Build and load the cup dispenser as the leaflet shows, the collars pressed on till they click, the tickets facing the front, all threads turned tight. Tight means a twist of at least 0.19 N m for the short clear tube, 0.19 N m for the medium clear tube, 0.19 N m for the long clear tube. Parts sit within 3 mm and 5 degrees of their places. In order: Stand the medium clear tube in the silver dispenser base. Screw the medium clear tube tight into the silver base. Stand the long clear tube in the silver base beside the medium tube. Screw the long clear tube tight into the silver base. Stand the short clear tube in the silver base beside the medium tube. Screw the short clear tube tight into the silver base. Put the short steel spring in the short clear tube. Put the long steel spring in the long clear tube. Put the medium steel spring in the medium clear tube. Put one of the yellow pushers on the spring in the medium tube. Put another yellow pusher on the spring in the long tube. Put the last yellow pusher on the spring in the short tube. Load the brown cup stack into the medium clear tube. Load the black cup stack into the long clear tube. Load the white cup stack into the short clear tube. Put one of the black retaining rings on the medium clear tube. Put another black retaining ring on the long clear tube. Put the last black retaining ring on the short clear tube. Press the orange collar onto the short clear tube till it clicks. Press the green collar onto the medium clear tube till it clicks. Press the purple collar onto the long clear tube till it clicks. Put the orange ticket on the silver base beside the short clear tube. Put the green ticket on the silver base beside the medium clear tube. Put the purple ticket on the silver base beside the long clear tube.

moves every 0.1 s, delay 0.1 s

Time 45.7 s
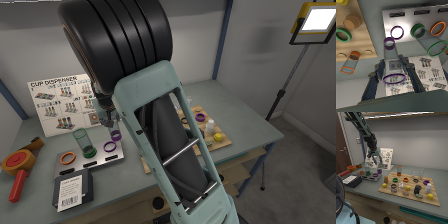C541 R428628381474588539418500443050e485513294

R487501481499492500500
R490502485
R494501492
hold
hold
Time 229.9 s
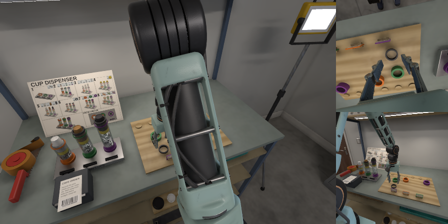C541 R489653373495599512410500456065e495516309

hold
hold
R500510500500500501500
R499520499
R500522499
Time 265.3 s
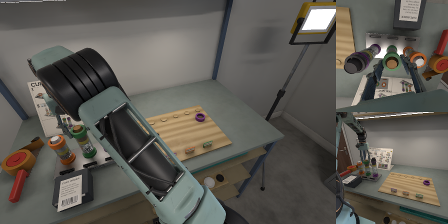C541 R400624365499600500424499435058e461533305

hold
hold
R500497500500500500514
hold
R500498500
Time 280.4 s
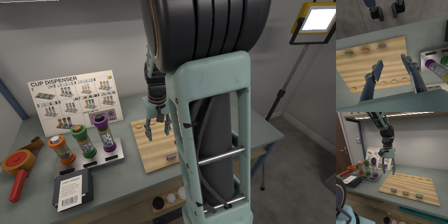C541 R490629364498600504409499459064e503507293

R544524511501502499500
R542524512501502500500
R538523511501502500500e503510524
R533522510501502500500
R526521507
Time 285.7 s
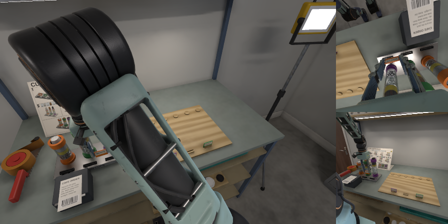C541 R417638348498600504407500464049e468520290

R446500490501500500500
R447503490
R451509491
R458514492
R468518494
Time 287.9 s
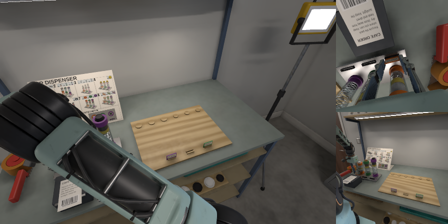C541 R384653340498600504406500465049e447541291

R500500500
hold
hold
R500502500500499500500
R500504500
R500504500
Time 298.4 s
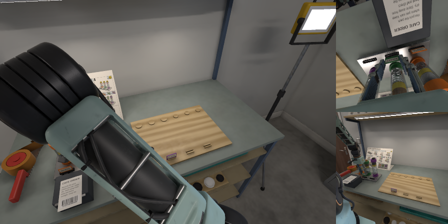C541 R406651349494598516407500464049e459527288

hold
hold
R500504500
R500508500499500500500
R500508501
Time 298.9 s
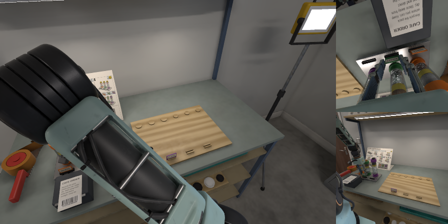C541 R406653349494599516407500464049e458528289

R500506501
hold
hold
hold
R500500499
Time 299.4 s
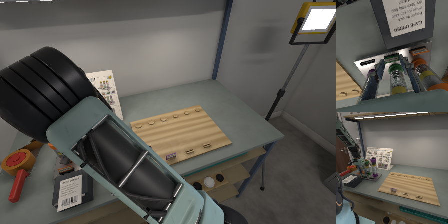C541 R406654349494599515407499464049e458529290

R501499498
hold
R500501500
R500502501499500499500
hold
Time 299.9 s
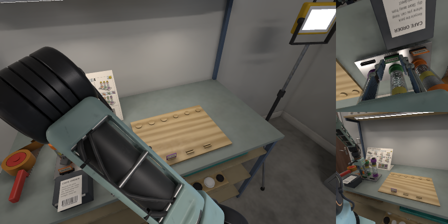C541 R406654349494599515407500464049e458529290

hold
hold
R500503500
R500506500501500500515
hold
R500501500
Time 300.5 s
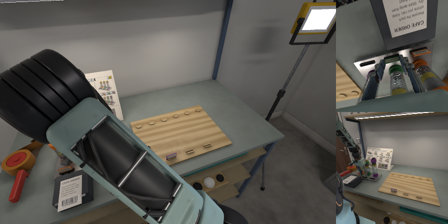C541 R406656349494599516407500464056e457530290

hold
hold
hold
R500488500
R503477500
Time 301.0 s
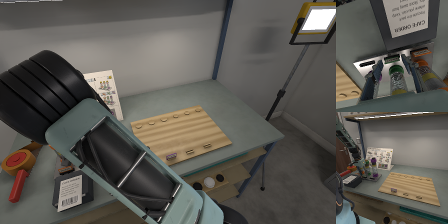C541 R406654349494599516407500464064e458529289

R514472502e516483492
R527475505e521481494
R539483506e526480498
R548491508500500500500e528481502
R552497508e527483504
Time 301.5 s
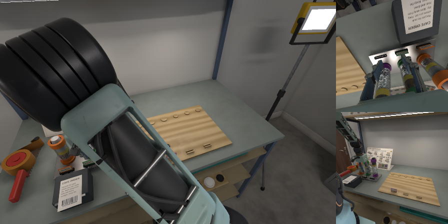C541 R423643352493598516407500464064e470518287

R552501508e525487505
R551502508e524489506
R552502508e523490506
R552502508e523492506
R552503508e523493506
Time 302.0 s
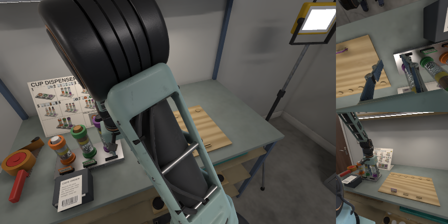C541 R451644357493598516407499464064e484512291

R552503508e522494507
R552503508e521495507
R551503508e521496507
R550503508e520498508
R546504507e517499509
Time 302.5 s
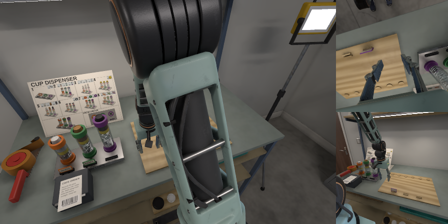C541 R479645361493598516407500464064e497509295

R541506506e514501510
R533508506e511503511
R527511504e508504512
R518512503
R510512502
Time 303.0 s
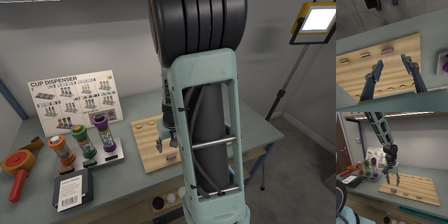C541 R496650364493598516407500464064e503510301

R505508501500499500500
hold
R500500500500500500500
hold
R500501499
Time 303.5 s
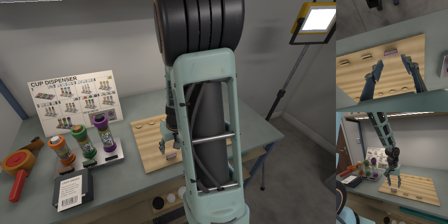C541 R498652364493598516407500463064e503511303

R502507496
R503514492500501500500
R503515492
R502512493
R501507497
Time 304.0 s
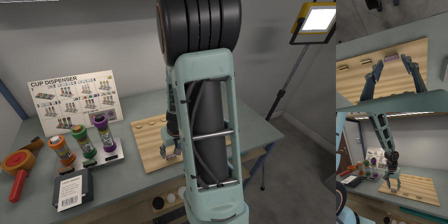C541 R499658361494598516407500464064e504513306

hold
hold
R500500499500500500477
hold
R500500500
hold
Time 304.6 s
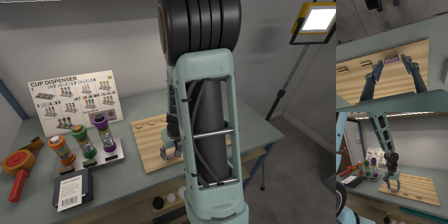C541 R499659361494598516407500464064e504513307

hold
hold
hold
hold
hold
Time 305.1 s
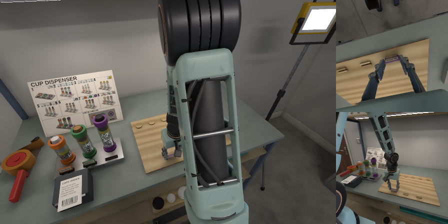C541 R499659361494598516407500464049e504513307

hold
R500490500
R498480500500500500504
R490473499
R480473500
R465479499
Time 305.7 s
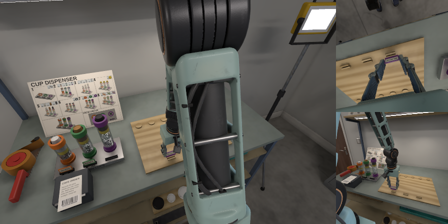C541 R496650361493598516407500464049e503509297

R453487499
R446494498
R445497498500500500500
R445499498
R446500498
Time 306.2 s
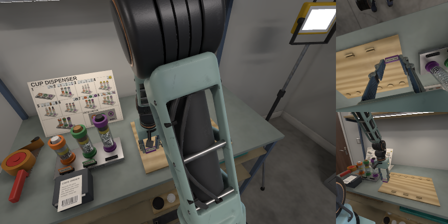C541 R469644360495599516407501464049e490510293

R445499498
R445499498e471511496
R450501498
R456503499
R463505499
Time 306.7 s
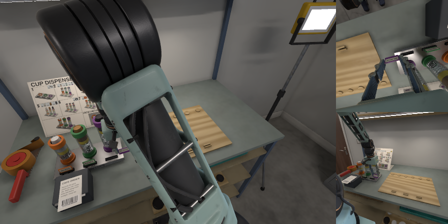C541 R441645358494599516407500464049e476516291

R469509499
R480512499
R488513499
R495508500
hold
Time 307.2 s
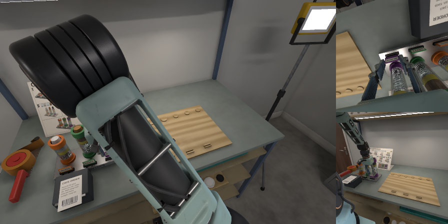C541 R428650357494599516407500464049e468521293

hold
hold
R500505501501501500500
R500509502
R500509501
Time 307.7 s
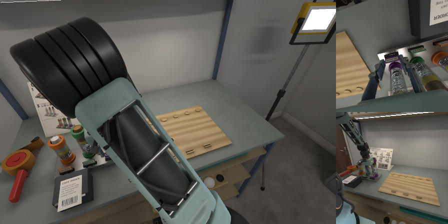C541 R428652358494598517406500465049e467522294

R500506500
hold
hold
hold
hold
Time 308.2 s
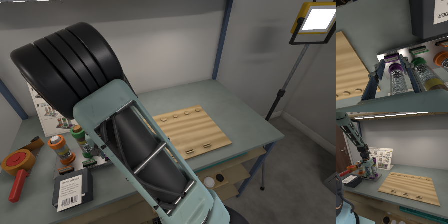C541 R428654358494598517406500465049e467523294

R500503500499500500500
R500507500498500500515
hold
hold
hold
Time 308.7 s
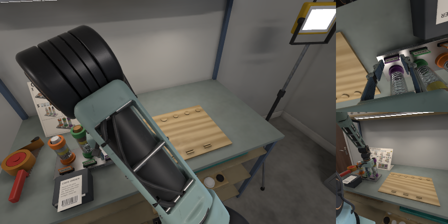C541 R428656358494599515406499465064e466524296

hold
hold
R500491500
R500481500
R501472498
R503468494
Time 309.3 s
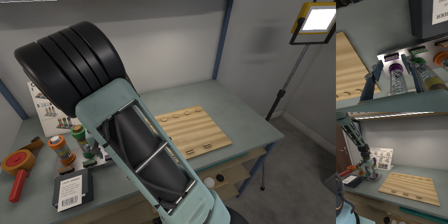C541 R428650358494599515406499465064e470520293

R506466484
R509466476
R510469471
R511475472
R510480474
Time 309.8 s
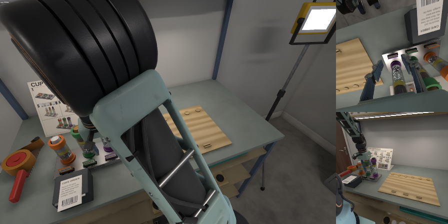C541 R432632347493599515406499465064e483509280

R508483479
R505486483
R504490487
R502494493
hold
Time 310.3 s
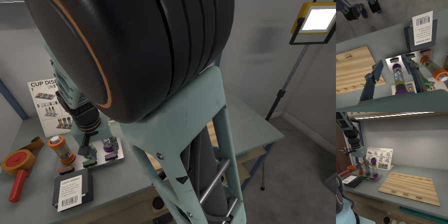C541 R436624337493599515406499465064e492505275

hold
hold
hold
hold
hold
